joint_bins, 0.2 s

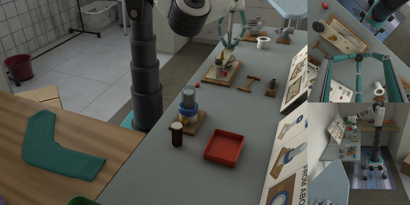R joints 56 29 -68 110 -118 103 158, 393 -20 907, 0 0 -100, -8 100 0, 20, tips 0 -15 197, 15 8 198, -15 8 198. Torso joints 434. Base. Camera 543 -1124 1377, -34 76 -56, 92 38 -5

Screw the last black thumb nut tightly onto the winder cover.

128 128 128 128 128 128 128 7 128 127 129 128 128 128 128 128 128 128 128 128 128
